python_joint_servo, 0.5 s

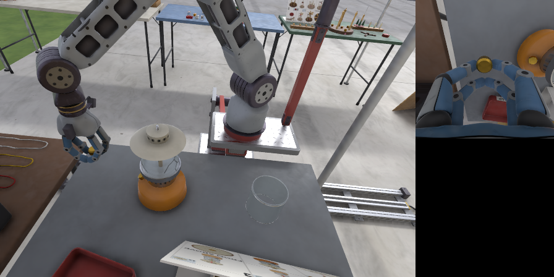R joints 56 29 99 0 52 -148, 615 -465 144, -1 1 -100, -3 100 1, 21, tips 18 -19 146, 18 19 146, -18 6 142, -18 -6 142. Torso joints 346. Base. Camera 1047 -144 623, -75 0 -66, -6 99 8
arm.servo_j([0.979, 0.510, 1.730, -0.002, 0.910, -2.577])
arm.gripper.move(0.021)
arm.move_thumb(0.018, -0.019, 0.146)
arm.move_index(0.018, 0.019, 0.146)
arm.move_middle(-0.018, 0.006, 0.142)
arm.move_ring(-0.018, -0.006, 0.142)
torso.move(0.346)
base.move(0.000, 0.000, 0.000)

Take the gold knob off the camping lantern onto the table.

arm.servo_j([0.990, 0.678, 1.775, 0.003, 0.692, -2.389])
arm.gripper.move(0.007)
arm.move_thumb(0.018, -0.002, 0.140)
arm.move_index(0.018, -0.006, 0.135)
arm.move_middle(-0.018, -0.005, 0.136)
arm.move_ring(-0.018, 0.005, 0.136)
